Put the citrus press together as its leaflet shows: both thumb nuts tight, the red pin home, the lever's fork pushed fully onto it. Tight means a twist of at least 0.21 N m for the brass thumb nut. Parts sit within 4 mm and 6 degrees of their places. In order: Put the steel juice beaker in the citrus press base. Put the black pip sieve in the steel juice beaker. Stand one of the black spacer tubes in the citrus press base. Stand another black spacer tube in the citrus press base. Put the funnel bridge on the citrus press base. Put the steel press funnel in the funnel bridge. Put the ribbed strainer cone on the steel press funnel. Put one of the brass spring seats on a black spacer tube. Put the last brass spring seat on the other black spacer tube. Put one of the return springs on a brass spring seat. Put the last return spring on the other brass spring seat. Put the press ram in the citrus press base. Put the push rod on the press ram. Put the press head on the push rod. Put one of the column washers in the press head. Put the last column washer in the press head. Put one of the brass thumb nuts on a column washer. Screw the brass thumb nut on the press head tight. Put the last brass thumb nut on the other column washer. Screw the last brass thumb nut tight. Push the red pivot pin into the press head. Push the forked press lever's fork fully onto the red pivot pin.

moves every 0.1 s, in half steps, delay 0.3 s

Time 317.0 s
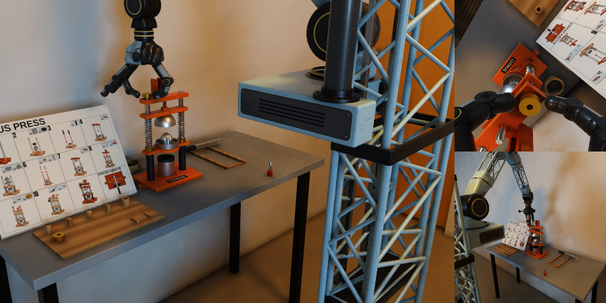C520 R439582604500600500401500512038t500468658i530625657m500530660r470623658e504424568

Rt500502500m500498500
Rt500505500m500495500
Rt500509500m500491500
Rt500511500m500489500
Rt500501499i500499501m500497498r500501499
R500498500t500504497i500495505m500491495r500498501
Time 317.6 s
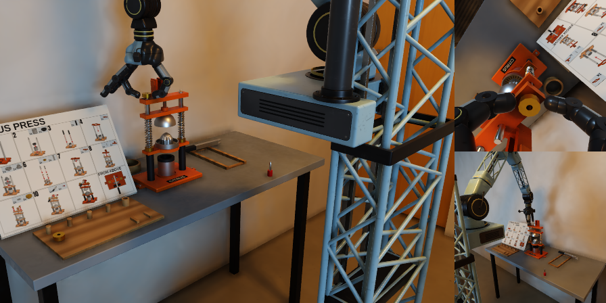C520 R438582604500600500401500512035t500470658i530625657m500528660r470623658e504424568

Rt500509494i500493506m500482489r500495504
Rt500513492i500493506m500478487r500492506
Ri500492506m500480488r500493505
Rt500515493i500492506m500477488r500496503
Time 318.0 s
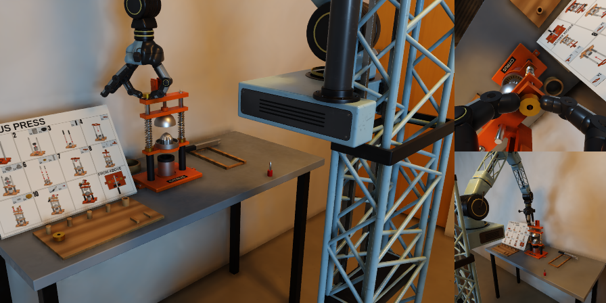C520 R439582604500600500401500512025t500474658i530624658m500522660r470622659e504424568

Ri500492506r500499501
Ri500492505r500501499
Ri500492505
hold
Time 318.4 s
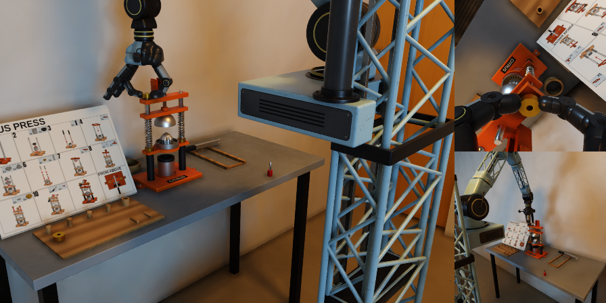C520 R439582604500600500401500512021t500476657i530614665m500520659r470608670e504424568

Ri500493504r500496502
Rr500494503
hold
Ri500497501r500494503
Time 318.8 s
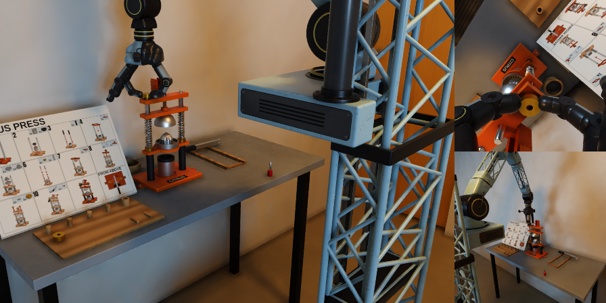C520 R439582604500600500401500512021t500476657i530605671m500520659r470608670e504424568

Ri500497501r500494503
hold
Ri500496501m500478488r500495502
hold
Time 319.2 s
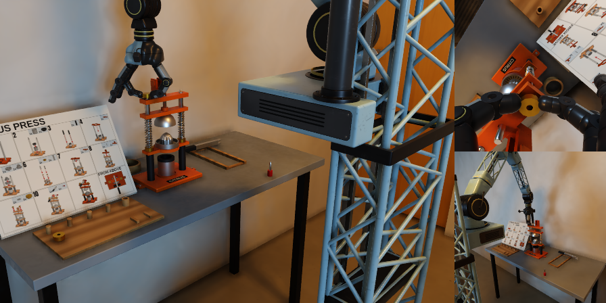C520 R439582604500600500401500512021t500476657i530599675m500520659r470601673e504424568

R500496500
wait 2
R500496500500516500500
R499496502500534500500
R499498502500548500500
R500498503500554500500
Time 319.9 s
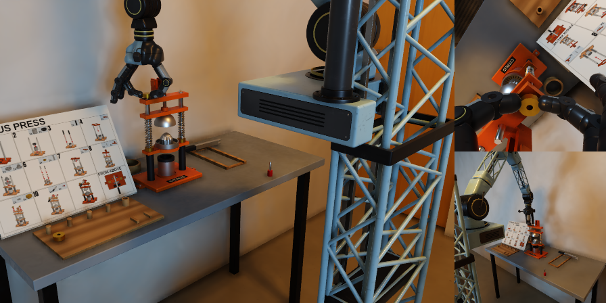C520 R439582604500600500401500512021t500476657i530594676m500520659r470595676e504424568

R501496506500548500500
R504496508500536500500t500511494m500481490r500499500
R505498506500520500500m500482490
Rt500510495m500483491
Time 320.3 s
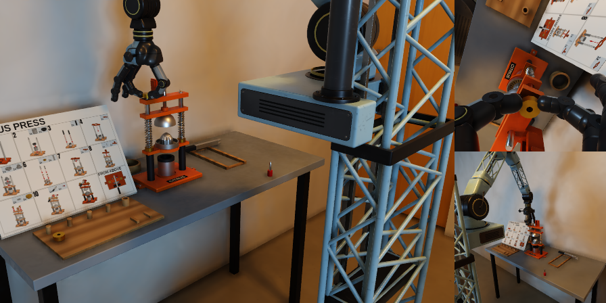C520 R438582603500600500409500542018t500478657i530594676m500519659r470595676e502424564

Rt500509495m500484491
Rt500508496m500485492
R507496507499504502500m500486493
R507496510499520502500t500507496
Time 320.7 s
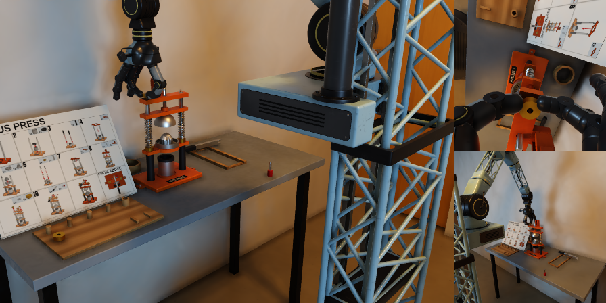C520 R437582603500600501417500556017t500479657i530594676m500519659r470594676e501424562

R507498510498534499500
R507498507498538499500t500507496m500486493
R509498509500536500500m500487493
R510498510500522500500
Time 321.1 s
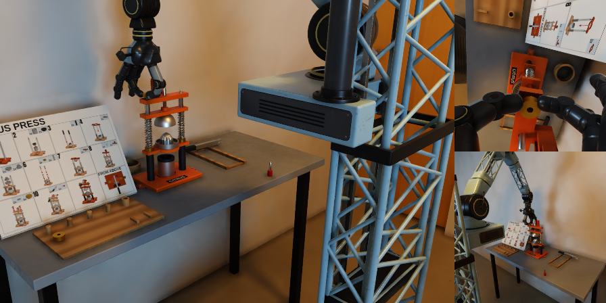C520 R437582603499600500423499563018t500478657i530594676m500519660r470594676e501424562

Rt500506497
hold
R513498509499502502500
Rm500489494
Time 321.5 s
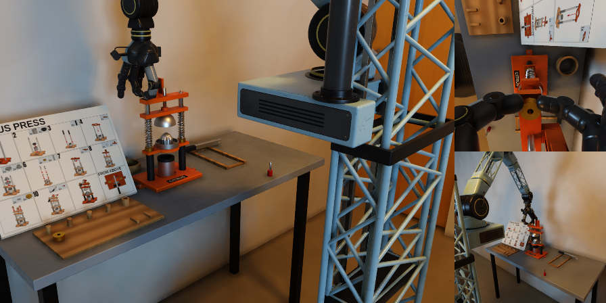C520 R437582603500600501436500577016t500479656i530594676m500518659r470594676e499424559

R513498509499506502500t500505498
R515498511500520500500
R515498511500534500500
R515498511497538500500
R517498510497536500500t500503498m500490494
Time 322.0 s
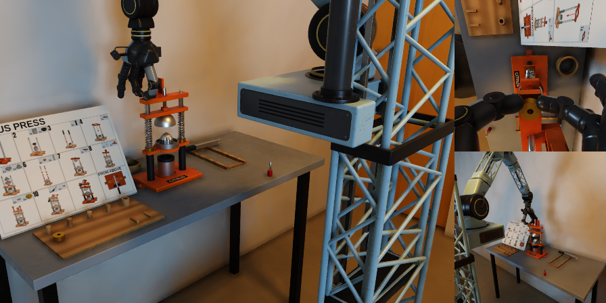C520 R437582603500600500437500578016t500479656i530594676m500518659r470594676e499424559

R519498509500522500500m500491495
R520498507500510500500m500492495
Rt500502499m500493496
R521498508t500501499
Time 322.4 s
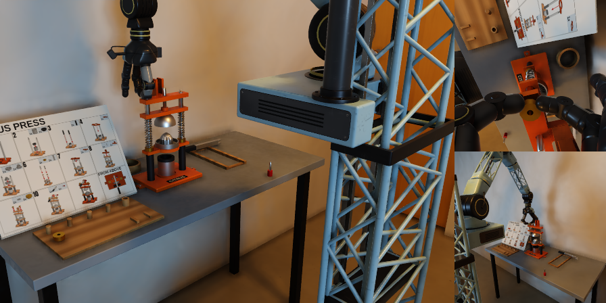C520 R436582604500600500457500590014t500480656i530594676m500517659r470594676e497425557

Rm500495497
Rt500501500m500498499
Rt500501500m500499500
Rt500501499m500498499
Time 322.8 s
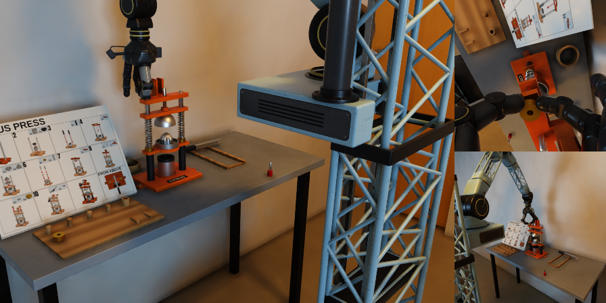C520 R436582604500600500460500591014t500480656i530594676m500518659r470594676e496425556

Rt500500499m500498499
Rm500498499
R509500501t500498499i500502499m500500498r500502499
Rt500494501i500511495m500504499r500506497
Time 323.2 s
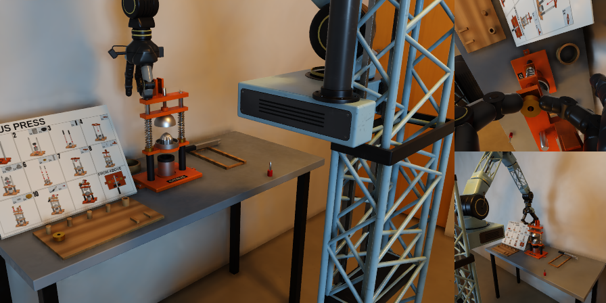C520 R437582604500600500461500592020t500478657i530594676m500522660r470594676e497425556

R508500503t500489502i500520489m500507499r500515492
Rt500489502m500508500r500526484
R500500500t500494500i500515490m500505500r500520488
Rt500499500i500512491m500501501r500512491
